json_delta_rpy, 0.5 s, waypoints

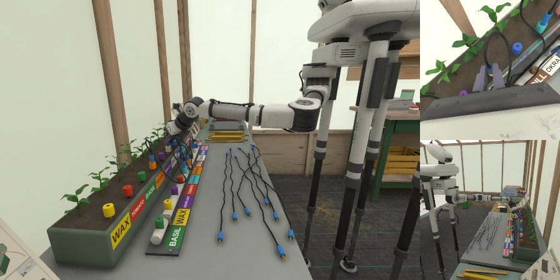R 884 138 162, 60 -40 -69, -56 -83 0, 13. Base. Camera 630 975 413, 9 -96 -28, -100 -8 -2

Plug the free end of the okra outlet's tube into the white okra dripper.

{"arm": {"position": {"x": 0.2, "y": -0.2, "z": -20.0}, "rotation": {"roll": 1.4, "pitch": 2.0, "yaw": 0.1}, "grip": 0.00}}
